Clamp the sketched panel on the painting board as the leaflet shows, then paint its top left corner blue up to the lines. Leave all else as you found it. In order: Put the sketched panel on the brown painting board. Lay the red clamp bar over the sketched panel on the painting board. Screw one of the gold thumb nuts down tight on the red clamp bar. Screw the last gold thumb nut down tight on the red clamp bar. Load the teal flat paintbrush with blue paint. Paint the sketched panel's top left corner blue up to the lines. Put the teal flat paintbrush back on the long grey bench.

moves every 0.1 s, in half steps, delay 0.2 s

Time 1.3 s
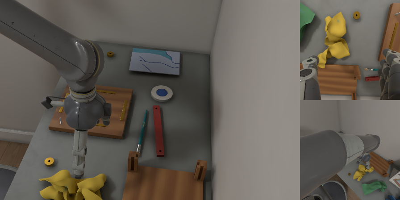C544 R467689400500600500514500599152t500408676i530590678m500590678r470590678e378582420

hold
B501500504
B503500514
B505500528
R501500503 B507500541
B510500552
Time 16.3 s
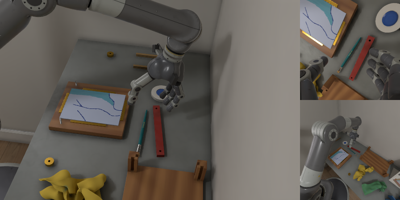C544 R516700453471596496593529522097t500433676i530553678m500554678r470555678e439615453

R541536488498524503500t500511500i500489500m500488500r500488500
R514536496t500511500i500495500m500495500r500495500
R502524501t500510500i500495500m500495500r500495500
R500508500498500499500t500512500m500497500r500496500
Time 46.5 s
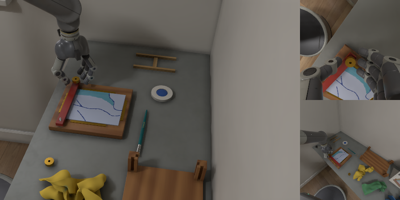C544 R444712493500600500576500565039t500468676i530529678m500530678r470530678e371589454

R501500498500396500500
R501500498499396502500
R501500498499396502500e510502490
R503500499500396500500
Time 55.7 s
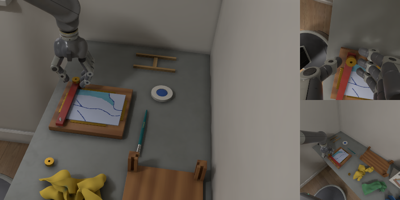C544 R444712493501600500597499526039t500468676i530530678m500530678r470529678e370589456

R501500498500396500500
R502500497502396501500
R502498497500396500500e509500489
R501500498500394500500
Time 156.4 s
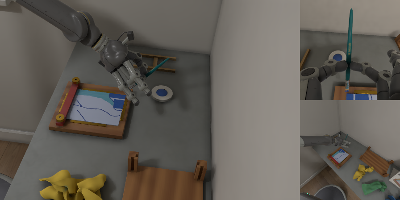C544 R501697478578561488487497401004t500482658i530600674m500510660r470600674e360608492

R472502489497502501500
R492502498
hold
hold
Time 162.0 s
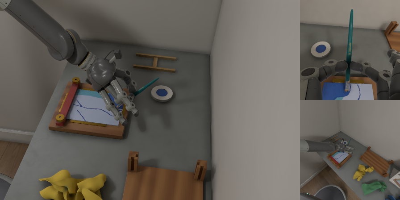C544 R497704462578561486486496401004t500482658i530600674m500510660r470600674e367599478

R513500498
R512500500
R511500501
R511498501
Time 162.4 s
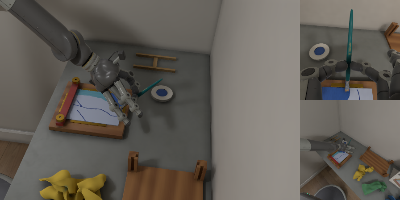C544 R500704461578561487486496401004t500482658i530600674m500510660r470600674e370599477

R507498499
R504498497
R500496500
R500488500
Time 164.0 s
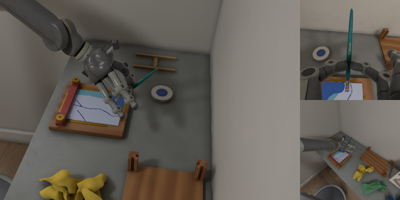C544 R495691457578562488487497401004t500482658i530600674m500510660r470600674e360593473

R503504495494490506500
R507508488490480513500
R511510481490474517500
R511510483489470519500
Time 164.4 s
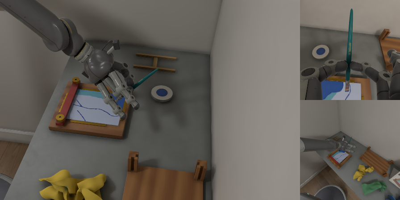C544 R496693456575565491494493400004t500482658i530600674m500510660r470600674e363591468

R511508483487466520500
R512510482485462524500e538494443
R513512480485460526500e542504457
R515514481485458526500e545510463
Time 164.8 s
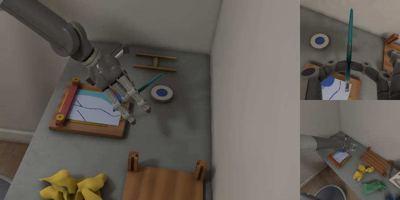C544 R499695453565576501521483404004t500482658i530600674m500510660r470600674e371588454

R517514477485456526500e550518471
R517516477484456528500e555524480
R516516479483456527500
R516516479483458527500
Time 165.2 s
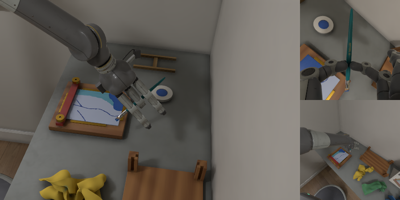C544 R502699448547588509554479419004t500482658i530600674m500510660r470600674e382592448

R516516479483458527500
R518518480483458527500
R518518480483458527500
R518520480483458527500
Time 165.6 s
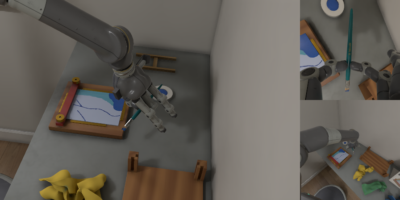C544 R504702444528596509578483440004t500482658i530600674m500510660r470600674e392598446

R516524484484460525500
R511534488487470520500
R507546492490480513500
R503558495
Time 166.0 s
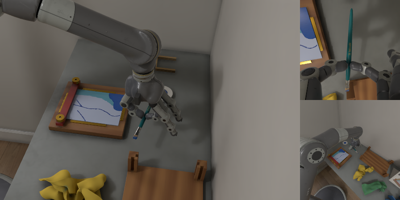C544 R508708440505600501596495471004t500482658i530600674m500510660r470600674e409614445

R503562499500498500500
R499552502
R499540502
R500528500
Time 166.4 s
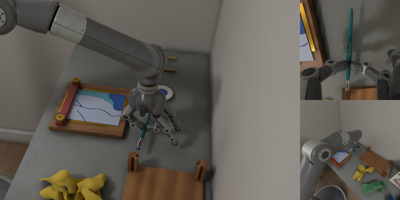C544 R508721439503600499597497475004t500482658i530600674m500510660r470600674e413620445

R500520500
R500510500
R498508499
hold
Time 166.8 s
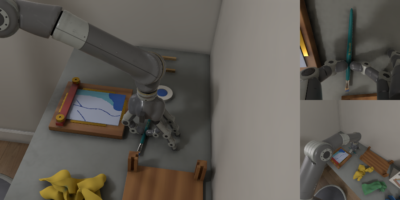C544 R508725439504600499597496475004t500482658i530600673m500510660r470601673e414621445

hold
R500500500500500500500
hold
hold
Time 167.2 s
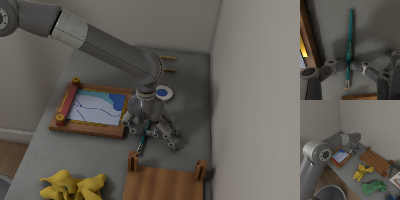C544 R508725439505600499597495475004t500482658i530600674m500510660r470601673e413620446

hold
hold
Rt500502499m500498499
Rt500501500m500499500
Rt500498500m500502500
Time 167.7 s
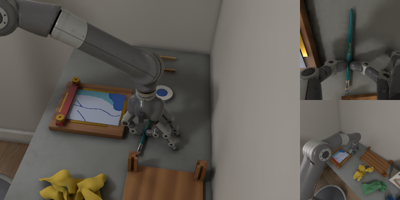C544 R508725439505600499597495475004t500482658i530600674m500510660r470601673e413620445

Rt500497500m500503500
Rt500495500m500505500
Rt500492500i500506497m500511500r500506496
Ri500515491m500511500r500508495
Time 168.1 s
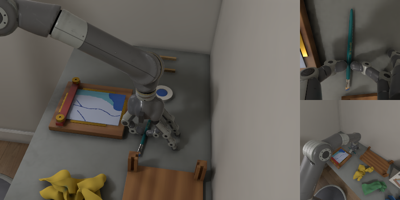C544 R508725439505600499597495475009t500480658i530600674m500512660r470601673e413620445

Rt500496500i500519488r500521486
Ri500517488r500518487
R500500500i500511491r500514490
Ri500506495r500506495
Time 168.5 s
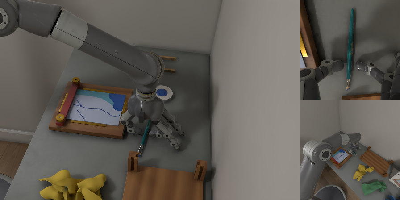C544 R508725439505600499597495475025t500474658i530618663m500523661r470618663e413620445

Ri500504497
Rr500501499
Rr500503497
hold
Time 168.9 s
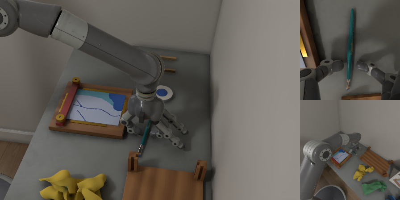C544 R508725439505600499597495475026t500474658i530625657m500523661r470622660e413621445

Ri500501499
hold
R500494500t500492500m500508500
R500486500501500503500t500487504m500517507
R497472501t500482513m500523517
R497460498t500474517m500522515
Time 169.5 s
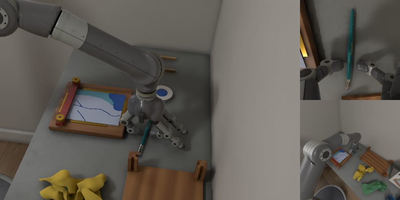C544 R508725439504600499597496475032t500471658i530623658m500526661r470622659e413620445

R493448501t500472513m500522509
R487442499t500470507m500527503
R478440499t500469502m500527502
R471438498t500470501m500526502
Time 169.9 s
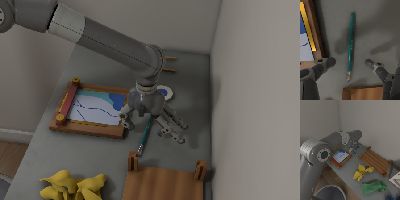C544 R507717439504600500597496475080t500448674i530623658m500551677r470622659e411617445

R470438497t500478500m500522500
R470438497t500488499
R470436497t500494499m500506499
R470436497t500498499
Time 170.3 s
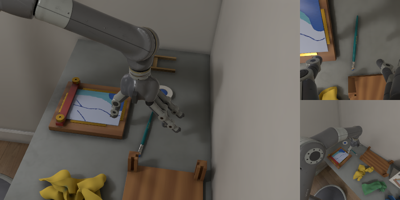C544 R502703439504600500597496475149t500412677i530623658m500584679r470622659e404608444

R471444498
R478456499
R487472499
hold
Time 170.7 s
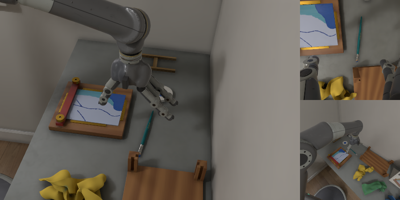C544 R494688438504600500597496475152t500408676i530623658m500590678r470622659e394599443

R498498499
hold
hold
hold
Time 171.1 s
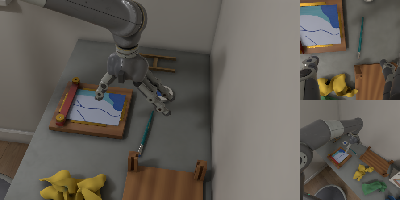C544 R493686438503600500597497475152t500408676i530623658m500590678r470622659e394599443

hold
hold
hold
hold
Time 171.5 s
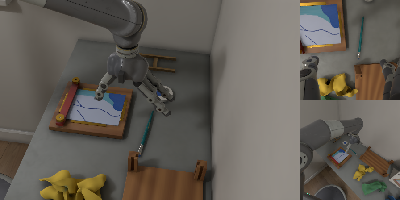C544 R493686438503600500597497475152t500408676i530623658m500590678r470622659e394599443

hold
hold
hold
hold
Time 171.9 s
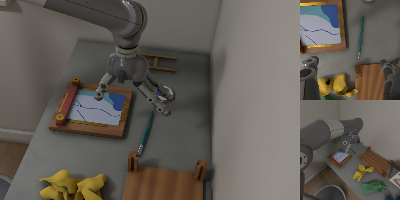C544 R493686438503600500597497475152t500408676i530623658m500590678r470622659e394599443

done
